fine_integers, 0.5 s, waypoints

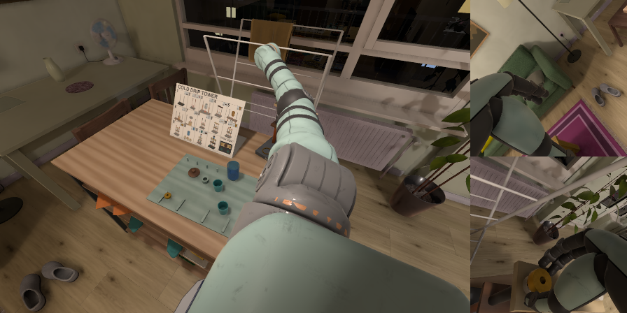R 193 -839 283, 0 0 -100, -73 -68 0, 31, tips 13 17 105, 20 61 105, 5 61 105. L 461 318 527, 0 0 -100, -100 0 0, 81, tips 13 10 103, 18 -89 104, 3 -90 105. Base. Head -63 46. Camera 31 -73 699, 31 -62 -72, -89 -46 0
19341,-83901,28339,28773,-12554,-33,3118,1259,1708,10468,2024,6102,10533,490,6069,10540,46148,31751,52699,-22206,22183,-4,8060,1271,1033,10331,1783,-8904,10426,344,-8953,10525,0,0,0,-10976,7997

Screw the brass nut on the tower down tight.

19288,-83914,28352,31398,-1366,7,3089,1301,1709,10467,2021,6111,10531,487,6089,10546,46047,31749,52750,-22203,22177,-12,8060,1271,1033,10331,1783,-8904,10426,344,-8953,10525,-7,0,-5,-10959,7994
